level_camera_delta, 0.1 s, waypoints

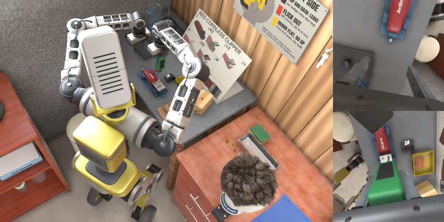R 31 1170 1012, 0 100 0, 83 0 56, 42. L -76 1251 1152, 0 100 0, -83 0 -56, 76. Base. Camera 1383, 5 85 53, 100 -5 0

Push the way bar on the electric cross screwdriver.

R500506500500500500490 L500500500499500499500 B500500500
